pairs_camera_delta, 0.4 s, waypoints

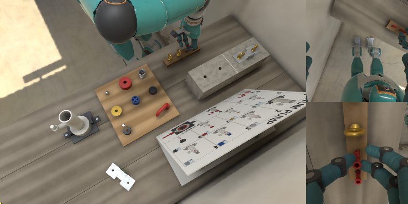R 140 -233 788, 2 35 94, -51 -80 31, 8, tips 0 -11 145, 12 20 147, -12 9 146. L 278 -471 595, 1 36 93, -61 75 -28, 126, tips 0 75 145, 12 -74 147, -12 -74 147. Camera 1568, -1 -36 -93

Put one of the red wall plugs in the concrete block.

R: position x=+8 y=-14 z=-106 grip=-4 thumb thumb_x=+0 thumb_y=+2 thumb_z=+0 index index_x=+0 index_y=+1 index_z=+0 middle middle_x=+0 middle_y=-3 middle_z=-1 | L: position x=+0 y=+0 z=+0
